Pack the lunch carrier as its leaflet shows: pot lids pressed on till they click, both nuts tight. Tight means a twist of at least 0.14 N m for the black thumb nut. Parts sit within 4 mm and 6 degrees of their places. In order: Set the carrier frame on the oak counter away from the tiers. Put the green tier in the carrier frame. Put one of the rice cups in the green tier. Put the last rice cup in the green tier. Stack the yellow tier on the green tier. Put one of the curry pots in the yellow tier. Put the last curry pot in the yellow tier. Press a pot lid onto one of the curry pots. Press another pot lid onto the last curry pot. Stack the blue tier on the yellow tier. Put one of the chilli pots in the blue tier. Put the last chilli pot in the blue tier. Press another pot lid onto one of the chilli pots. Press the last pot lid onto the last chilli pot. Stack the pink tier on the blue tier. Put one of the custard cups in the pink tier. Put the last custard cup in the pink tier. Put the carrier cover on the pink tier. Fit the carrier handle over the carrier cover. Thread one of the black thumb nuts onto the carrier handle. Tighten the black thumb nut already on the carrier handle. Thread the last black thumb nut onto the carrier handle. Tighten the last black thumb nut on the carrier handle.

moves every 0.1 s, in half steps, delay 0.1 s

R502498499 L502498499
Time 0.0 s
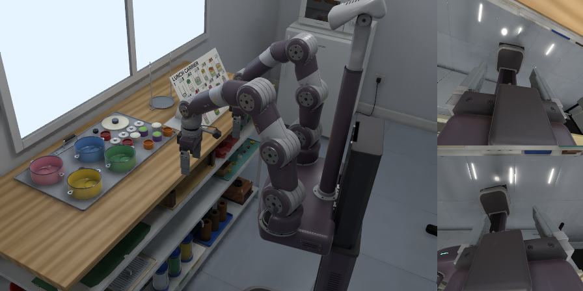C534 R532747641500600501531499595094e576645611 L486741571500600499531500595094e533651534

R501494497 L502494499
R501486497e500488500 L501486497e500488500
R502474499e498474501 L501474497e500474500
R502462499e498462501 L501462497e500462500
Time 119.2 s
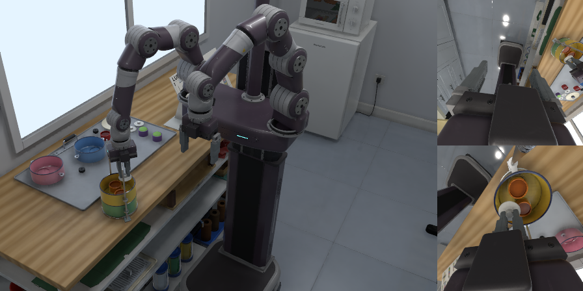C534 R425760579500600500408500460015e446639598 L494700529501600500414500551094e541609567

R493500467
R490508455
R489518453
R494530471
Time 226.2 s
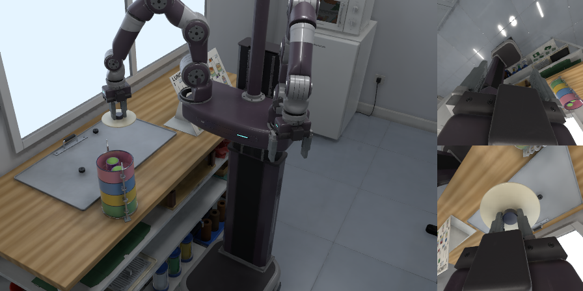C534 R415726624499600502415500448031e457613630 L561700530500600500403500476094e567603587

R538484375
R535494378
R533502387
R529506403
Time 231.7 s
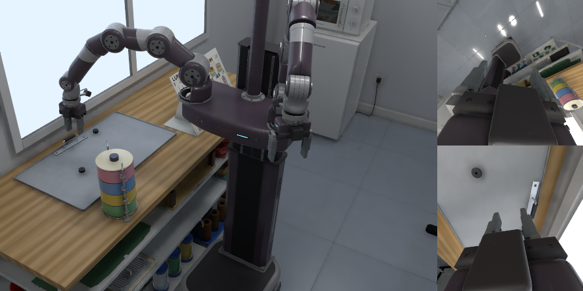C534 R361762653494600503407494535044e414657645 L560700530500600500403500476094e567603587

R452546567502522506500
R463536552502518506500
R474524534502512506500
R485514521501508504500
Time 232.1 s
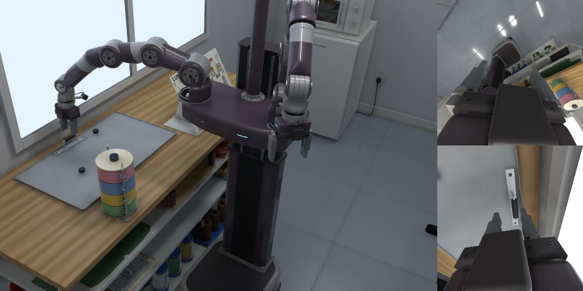C534 R350772668493600505414491550044e410675653 L560700530500600500403500476094e567603587

R494506510
hold
hold
hold
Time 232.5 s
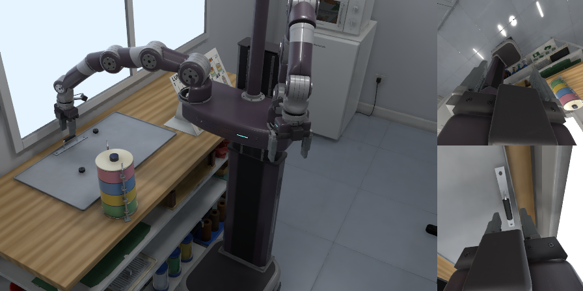C534 R348775671492599505416490553044e410680654 L561700530500600500403500476094e567603587

hold
hold
R501496498
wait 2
R504498499
hold
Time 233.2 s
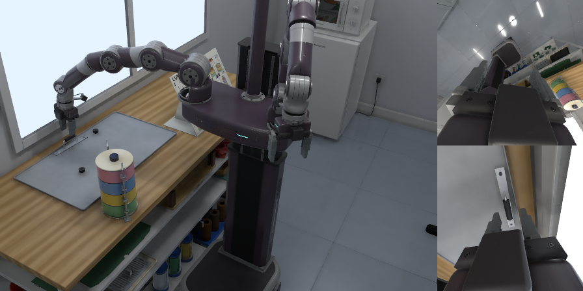C534 R348774671491599506416490553044e410679654 L561700530500600500403500476094e567603587

R502500499500500500490
R504516501500502500500
R507534502
R505544503501502502500
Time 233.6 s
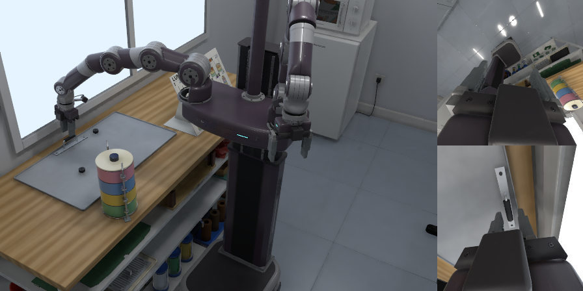C534 R349777671492599506416490554034e410681654 L561700530500600500403500476094e567603587

R502542501
R502530499
R502518499
R502506499
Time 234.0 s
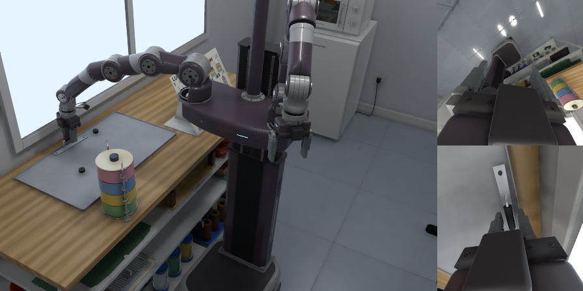C534 R349785671491599506417489554034e410689654 L560700530500600500403500476094e567603587

hold
hold
R502498499500500500466
hold
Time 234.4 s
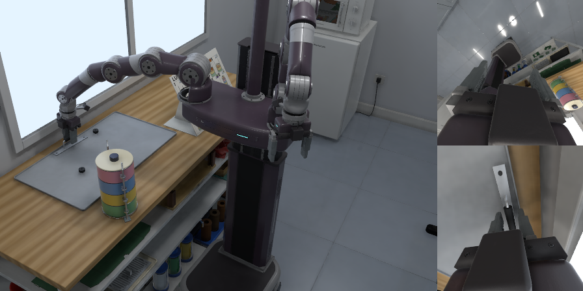C534 R349786671491599506417489554019e410690654 L561700530500600500403500476094e567603587

hold
hold
R502494499
R502476499
R502452499
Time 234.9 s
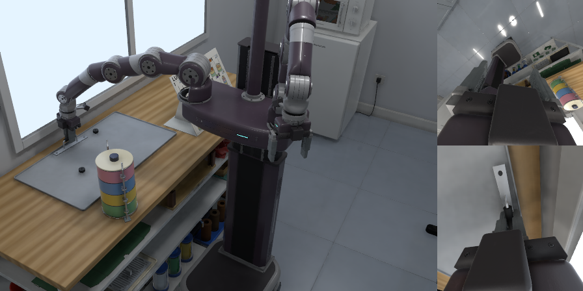C534 R349786671491599506417490554015e410690654 L560700530500600500403500476094e567603587

R505426496
R509412489499498498500
R526408466499490498500
R545416438501480498500
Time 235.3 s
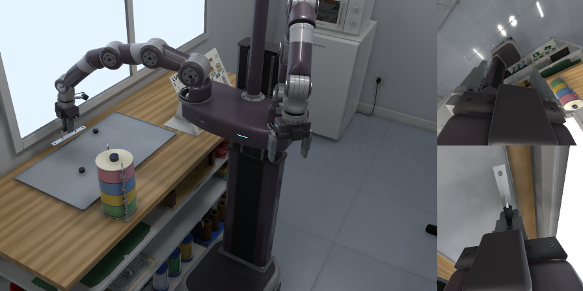C534 R350770670491599506416489553015e410675653 L560700530500600500403500476094e567603587

R558424417501472498500
R565430407499468498500
R568432402499468498500
R568434402499468498500
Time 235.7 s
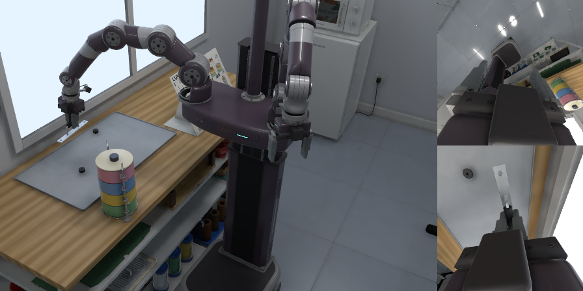C534 R361755652489599505407488535015e416652645 L561700530500600500403500476094e567603587

R568434402499468496500
R569436404499468496500
R569436404498468499500
R570436402498468499500
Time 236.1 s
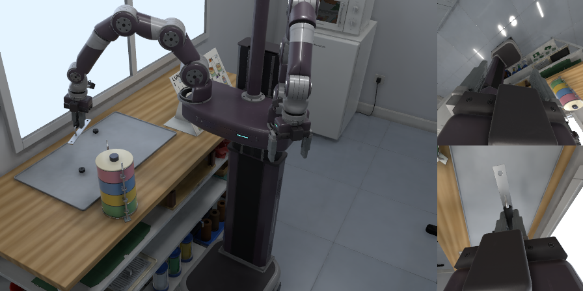C534 R375741631489599502401489513015e427635633 L560700530500600500403500476094e567603587

R568434402499468498500
R568436400499468496500
R570440400499468496500
R571446397499468498500
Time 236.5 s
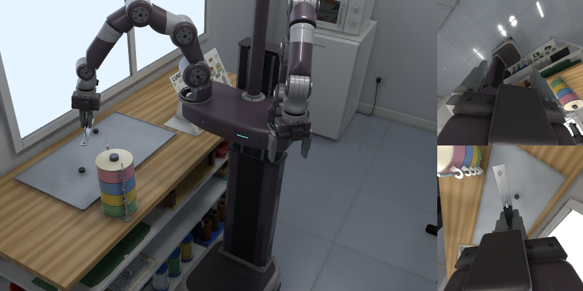C534 R388728610489599500401489490015e440623624 L561700530500600500403500476094e567603587

R573456397498466499500
R574466394498466499500
R570476400499470498500
R563484408499472498500
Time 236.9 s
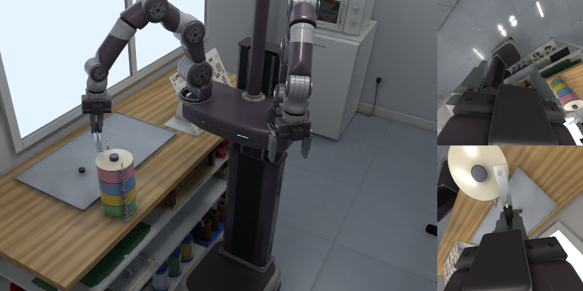C534 R403720588489599498406489467015e452616617 L561700530500600500403500476094e567603587

R553492423497476497500
R542496441497482497500
R529498461498488499500
R516498477498492501500
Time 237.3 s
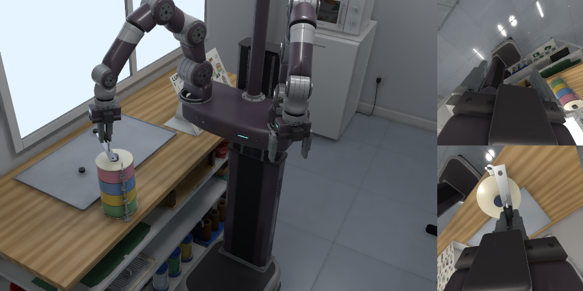C534 R413719573491599496412490453015e457616610 L561700530500600500403500476094e567603587

R507498490
R503498497
hold
hold
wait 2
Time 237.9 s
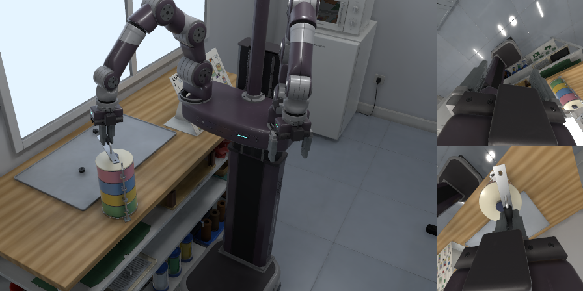C534 R414719570491599495414489451015e458616609 L561700530500600500403500476094e567603587

R501498502
R501498504
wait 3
R513500509502500499500
R521502517501500498500
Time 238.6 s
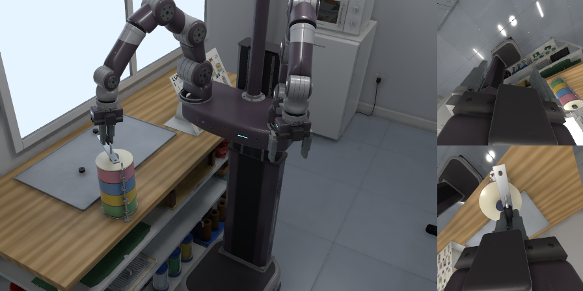C534 R414719571491599495414490451015e459616610 L561700530500600500403500476094e567603587

R521504517
R518508514501502498500
R510510507
R503512503
